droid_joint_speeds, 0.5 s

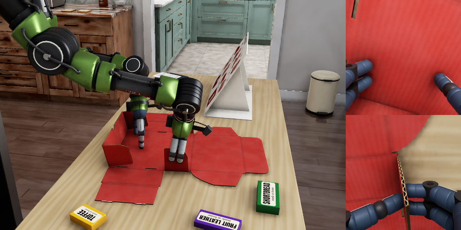R joints -5 32 44 38 -83 92, 600 -118 44, -16 -5 -99, -1 -100 5, 0, tips 0 -6 128, 12 8 130, -12 8 130. L joints -14 0 85 37 -69 109, 463 60 19, 0 0 -100, 24 -97 0, 82, tips 0 50 146, 12 -49 147, -12 -49 147. Torso joints 719. Base. Camera 669 -1037 600, -8 91 -41, 100 9 0

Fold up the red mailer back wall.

[0.00, 0.01, -0.01, 0.00, 0.00, 0.00, 1.00, 0.000, 0.000, 0.000, 0.000, 0.000, 0.000, 0.000, 0.000, 0.000, 0.00, 0.02, -0.03, 0.00, 0.01, -0.01, 0.37, 0.000, 0.002, -0.002, 0.000, 0.000, 0.000, 0.000, 0.000, 0.000, -0.001, 0.000, 0.000, 0.000]
